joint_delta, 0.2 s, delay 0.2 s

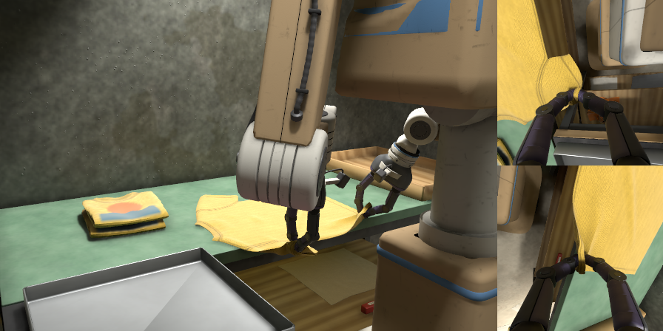R joints -4 15 -43 105 10 -67 18, 323 -124 828, 43 15 -89, 84 28 45, 0, tips 0 -5 147, 0 11 148. L joints -6 15 -45 113 5 -92 38, 232 137 833, 14 -1 -99, -99 6 -14, 0, tips 0 0 144, 0 -10 149. Torso joints 631. Base. Camera -389 614 1175, 84 -49 -24, -51 -86 1

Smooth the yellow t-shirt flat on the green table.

R510488502505509458507500t500518491i500476488 L508487517527474453507500t500489494i500526486
